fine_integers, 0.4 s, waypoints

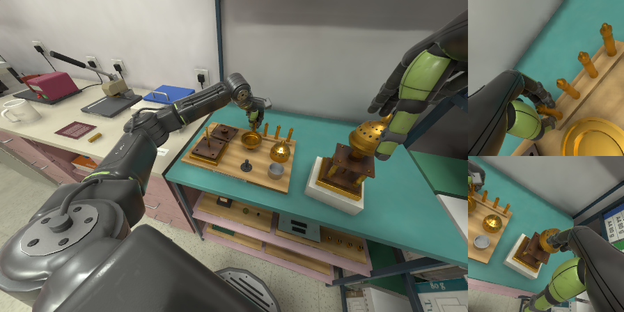R 358 -48 1196, 0 0 -100, 100 0 0, 96, tips 15 -12 123, 21 106 124, 4 106 125, -13 107 122, -28 104 102. L 620 244 929, 0 1 -100, -98 17 0, 8, tips 15 -34 124, 24 -59 125, 7 -57 125, -10 -40 65, -21 -39 59. Camera 92 41 1327, 60 35 -72, 50 -87 0
35793,-4799,119580,-22221,-22207,46,9600,1492,-1201,12307,2112,10563,12425,393,10631,12533,-1256,10666,12164,-2815,10434,10224,61956,24445,92914,-20139,24027,92,840,1547,-3433,12408,2373,-5895,12513,651,-5652,12539,-970,-4041,6519,-2115,-3912,5890

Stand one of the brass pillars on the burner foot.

35789,-4807,119580,-22222,-22209,23,9600,1492,-1201,12307,2112,10562,12425,393,10631,12533,-1256,10666,12164,-2816,10434,10224,62026,24426,94571,-20140,24027,85,0,1656,-4593,12100,2263,-5351,12335,550,-4828,12240,-966,-4037,6091,-1995,-3916,5515
